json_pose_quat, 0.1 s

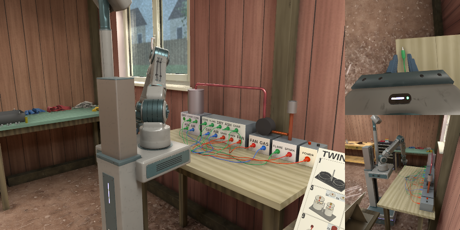R 317 480 56, 6 49 -87, 99 -11 1, 26. Base. Camera -765 -890 522, 71 67 -19, 68 -73 -2
{"arm": {"position": [0.317, 0.480, 0.056], "rotation": [0.167, -0.719, -0.646, -0.195], "gripper": 0.026}, "base": [0.000, 0.000, 0.000]}

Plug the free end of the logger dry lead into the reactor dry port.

{"arm": {"position": [0.317, 0.481, 0.054]}}
